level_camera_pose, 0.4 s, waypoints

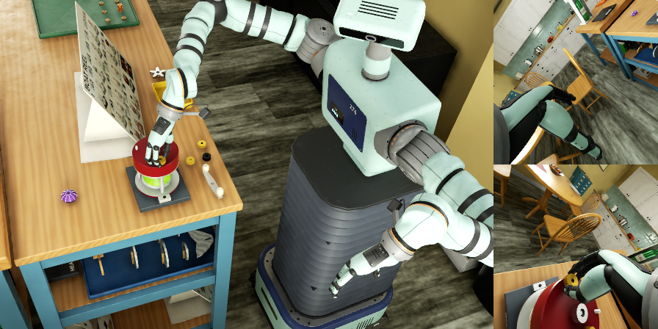R -139 1031 975, 0 100 1, -58 1 -82, 16, tips 13 27 104, 20 56 105, 5 55 105. L 287 940 582, 0 100 0, 91 0 40, 81, tips 13 10 103, 18 -89 104, 3 -90 105. Base. Camera 1188, 6 73 68, 100 -8 0
R465758494500600501442501418016t500500500i500500500m500500500 L572735396500600500591500540081t500500500i500500500m500500500 B500500500

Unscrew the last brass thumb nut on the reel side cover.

R465758494500600501529501404003t499501500i499498500m500498500 L572735395
